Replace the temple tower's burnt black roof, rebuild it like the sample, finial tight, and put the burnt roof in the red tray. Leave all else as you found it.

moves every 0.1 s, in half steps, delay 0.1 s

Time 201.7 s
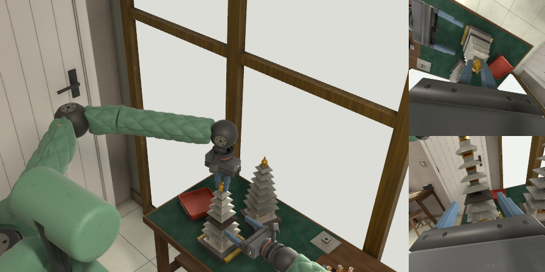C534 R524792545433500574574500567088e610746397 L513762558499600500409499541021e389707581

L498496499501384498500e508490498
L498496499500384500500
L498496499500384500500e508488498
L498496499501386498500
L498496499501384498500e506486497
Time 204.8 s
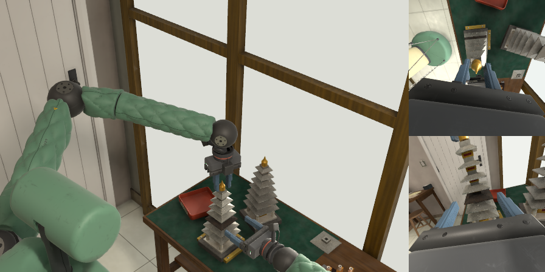C534 R525792545433500574574500567088e610746397 L513761558500600500594500533033e389685576

L496498500500616500500
L496496498500616500500e510532507
L497498496500616500500
L498496499500614500500e508528506
L498498499500614500500
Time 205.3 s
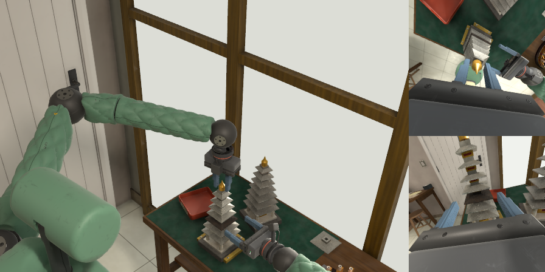C534 R525792545433500574574500567088e610746397 L513761558500600500578500437033e388692578

L497498501500618500500e511530506
L496498498500616500500
L496498498500612500500e511530506
L496498498500614500500
L496496500500616500500e512524504
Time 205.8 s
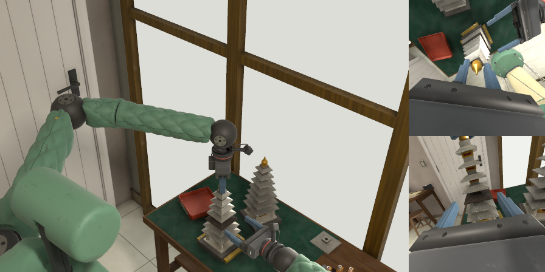C534 R525792545433500574574500567088e610746397 L513761558500600500477500403033e388699579

L496498500500614500500
L498496499500612500500e512522502
L498498499500614500500
L498496499500614500500e512522502
L496496498500616500500
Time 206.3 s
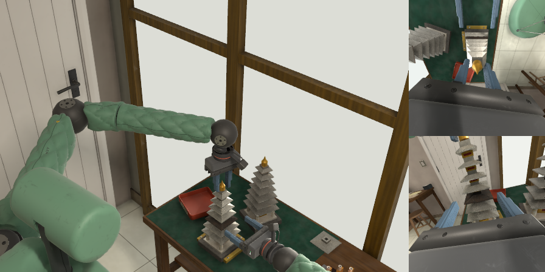C534 R525792545433500574574500567088e610746397 L513762558499600499409499459033e389703580

L496496498500614500500e510522503
L496498500500614500500
L497498501501616498500e508520502
L496500498500616500500
L496496498500612500467e511518501
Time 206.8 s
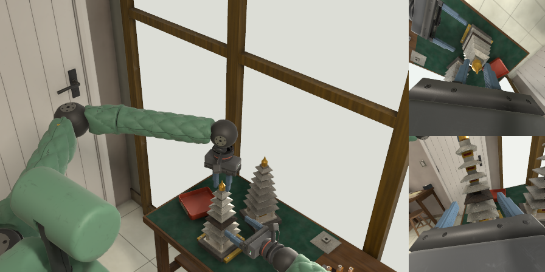C534 R525792545433500574574500567088e610746397 L513762558499600500424499565033e389708581

L498496499500578500500
hold
L498496499500508500500
L498496499498498499500
L498496499501462498500
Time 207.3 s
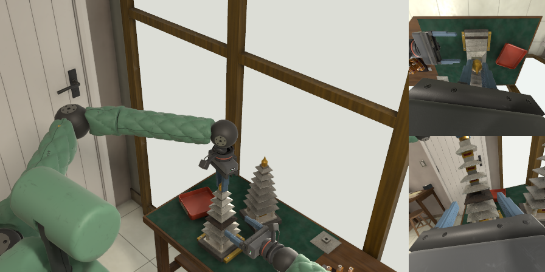C534 R525792545433500574574500567088e610746397 L513762558499600500451499587021e389709581

L498496499501418498500e505494498
L498496499500392500500
L498496499500382500500e505492498
L498496499500382500500
L498496499500384500500e508490498
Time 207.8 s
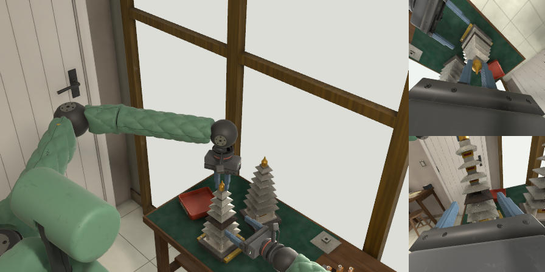C534 R525792545433500574574500567088e610746397 L513762558499600500404499527021e389707581

L498496499500384500500
L498496499500382500500e508488498
L498496499500384500500
L498496499500384500500e511488497
L498496499500384500500
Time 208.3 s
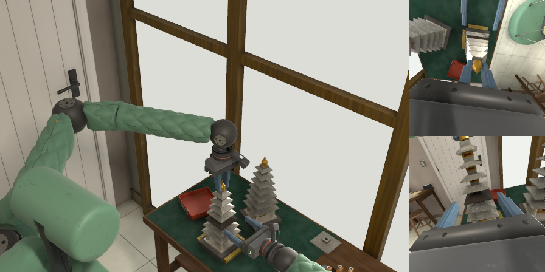C534 R525792545433500574574500567088e610746397 L513762558500600499427499432021e388703580

L498494499500382500500e509484496
L498494499500384500500
L498494499500384500500e512484495
L498494499500384500500
L498494499500384500500e512484495
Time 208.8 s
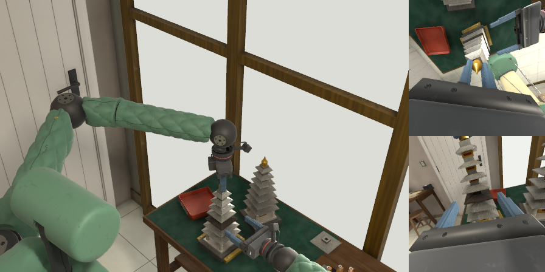C534 R525792545433500574574500567088e610746397 L513762558500600499521499402021e388697579

L498494499500382500500
L498494499500384500500e514482494
L498494499500384500500
L498494499503382499500e513478493
L498494499503382499500e514476491
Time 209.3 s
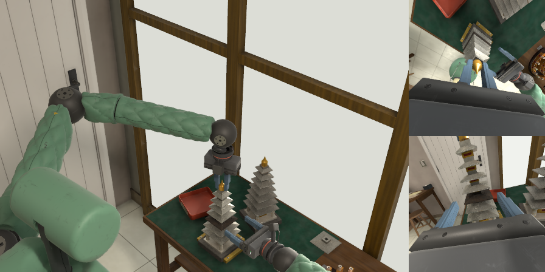C534 R525792545433500574574500567088e610746397 L513761558500600499595500468021e388692578

L498494499500384500500
L498494499500382500500e516476491
L497494501500384500500
L497494501500384500500e514478491
L497494501501412498500
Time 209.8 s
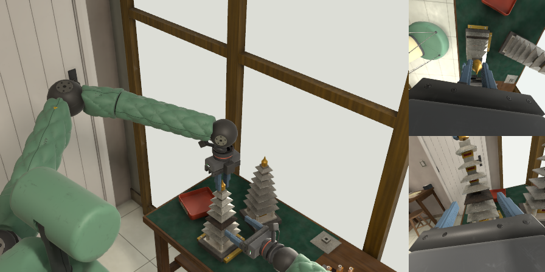C534 R525792545433500574574500567088e610746397 L513761558500600500577500564021e389684575

L498488499501456498500
hold
L496494500500498500500
L496496500
hold
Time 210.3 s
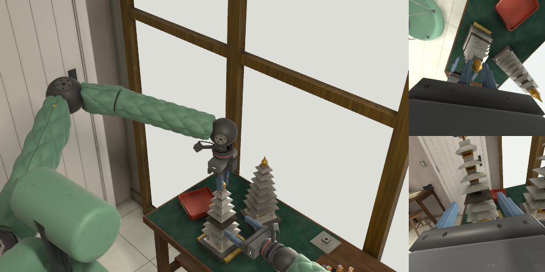C534 R525792545433500574574500567088e610746397 L513760558500600500554500584021e389681574

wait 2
L496488498
R496498500 L496478500500502500500
R490498506 L486476504500512500500
R483498516 L475482509500524500500
R472500528 L458490519500542500500e470516509
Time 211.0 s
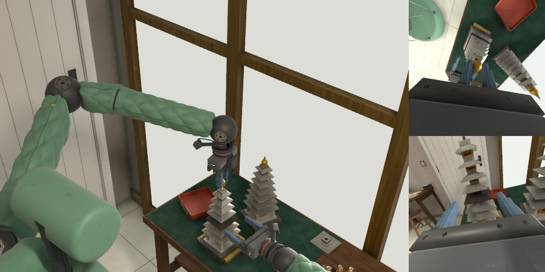C534 R524792546433500574574500567088e610747398 L512757558500600500557500582021e388680574

R462500537 L447498524500556500500e458524511
R458500541 L441520525500558500500e456536515
R458500541 L444546525500552500500e459548517
R460498542 L449574523500542500500e470556518
R460498542500500500476 L453596520500534500500e474564518
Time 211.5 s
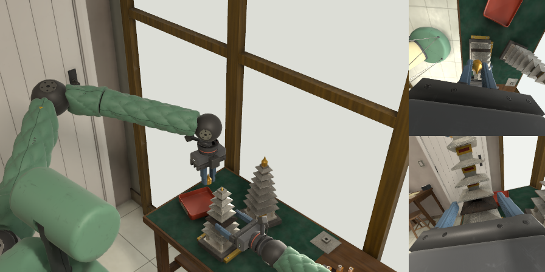C534 R516793555432500574574500568088e608752408 L500761564500600501586500551021e376685577

R467496532 L454608519500532500500e477568517
R476498519 L450614521500534500500e474570515
R487496507 L448612520500536500500e475570514
L448610520500534500500e476570512
L454612519500532500500e481568510
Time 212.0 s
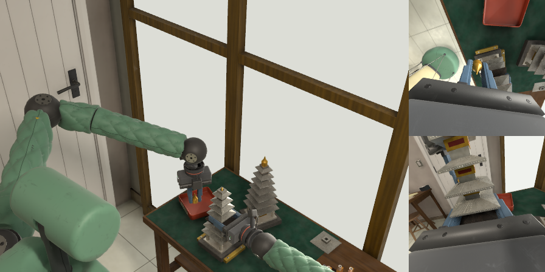C534 R509793562432500574574500568064e605756416 L487791570500600500598500519021e365703581

L458618519500528500500e491570509
R498492499 L470616514500522500500e498566508
R498486499 L477610508500514500500e512564507
R498484499 L487590502501508498500e518554505
R498484499501500498490 L496566500
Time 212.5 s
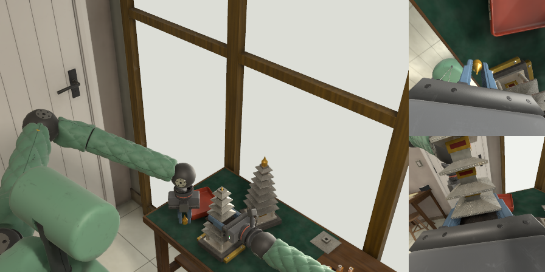C534 R509792562432500574574500568064e605755416 L480818574500600500600500500021e362715582

R498486499 L498536499
R498492499500500500480 L499516497500500500525
L498504499
hold
hold
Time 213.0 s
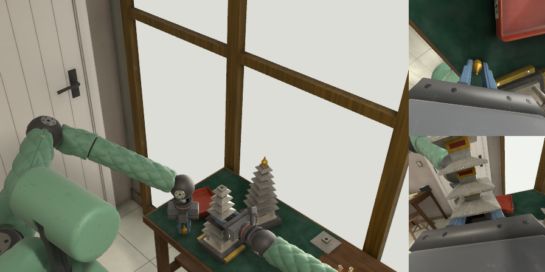C534 R509790562432500574574500568044e606754416 L479829574500600500600500498022e364721582

hold
hold
R497496496500500500490
hold
R498496499
R498496499
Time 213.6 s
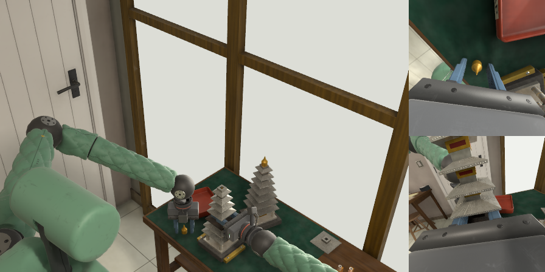C534 R509790562432500574574500568034e606754416 L479829574500600500600500498046e364721583

R498496499500500500490
hold
R498496499500500500490
hold
hold
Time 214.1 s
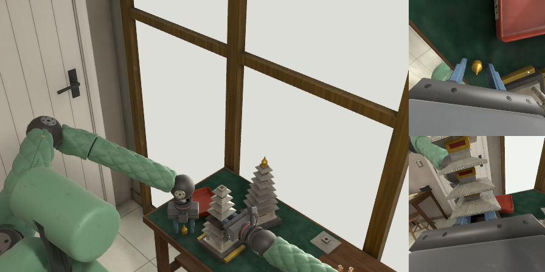C534 R509790562432500574574500568025e606754416 L479829574500600500600500498046e364721583

hold
R498488499
R498478499
R498458499
R498442499
R498426499
R498424499 L498496499
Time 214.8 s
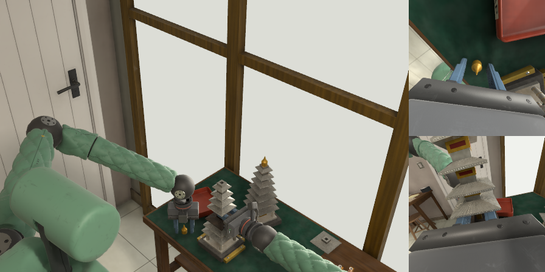C534 R509783562432500574574500568025e607750415 L479829574500600500600500498046e364721583

R498418499 L498488499
R498420499 L498476499
R498420499 L499458497
R499426497 L499446497e503480499
R498438495 L500436496503502499500e501468498
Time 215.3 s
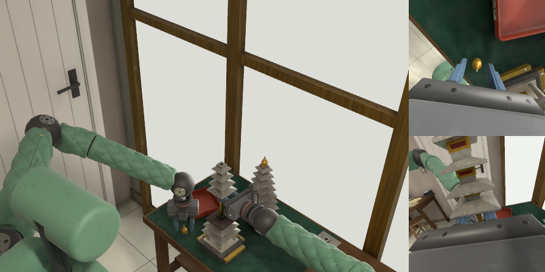C534 R509764562432500574574500568025e608739414 L479824574500600500600500498046e363719582

R498454490 L503426495504504500500
R501474473 L507412490509508500500
R507484454 L511398488512512499500e507450495
R512494430 L516396479517520498500e513442493
R516496415 L524402472524526497500
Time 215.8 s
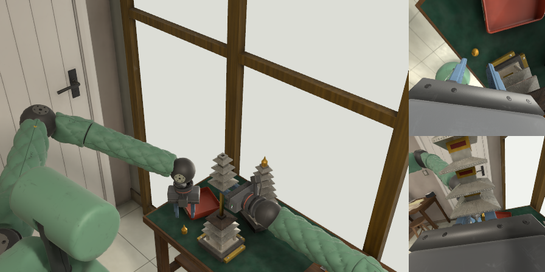C534 R510755557432500574574500568025e610733409 L481805573501600506600499493046e361707581

R516496406 L539424462535538494500
R514496406 L549452451542548489500
R515498408 L558476442548556482500e553482499
R514498410 L561488440549558476500e550492499
R514496410 L561492440545556472500e539508503
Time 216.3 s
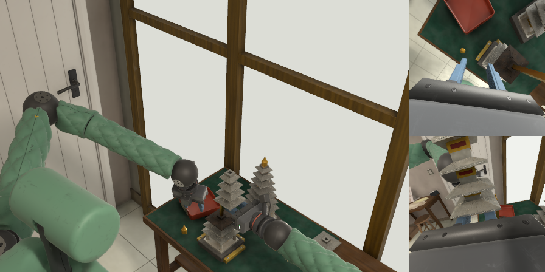C534 R515755534433500574574500567025e612731386 L491788563516593534591499458046e368696579

R513496407 L554492445537552472500e527522505
R513494407 L539492457526538477500e515526506
R512496409 L524494472516524483500
R514496414 L509496487507512490500
R511496424 L502496496
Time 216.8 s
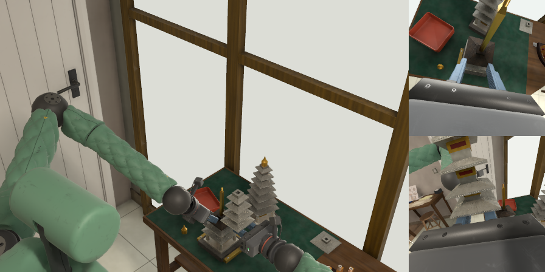C534 R519754511433500574574500567025e610726360 L504787550549574546568500427046e374698580

R508498443
R504498463
hold
hold
R497496501
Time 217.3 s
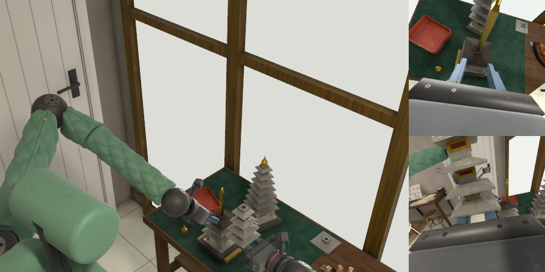C534 R521754498432500574574500568025e606725345 L504787550551573545567499425046e373699580

hold
hold
hold
hold
R496496498
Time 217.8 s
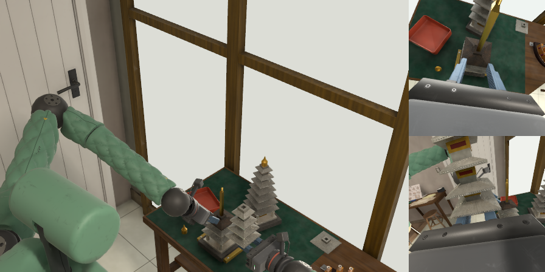C534 R521754498432500574574500568025e606725345 L504787550551573545567499425046e373699580

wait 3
L503500504
L510502510500498500500
R498496499 L521506520
L529510527500498500500e531508501
L533514531502496501500
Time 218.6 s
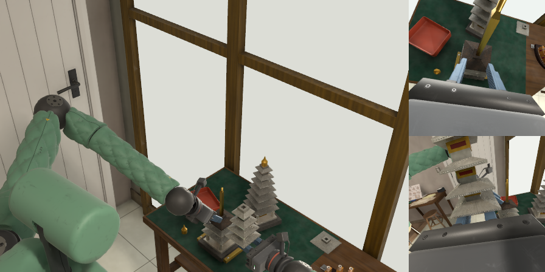C534 R521754498432500574574500568025e606725345 L508788553551573546567500426046e375700580

L532516529
L523514521500498500500
L511508513
L503502506
L499498502
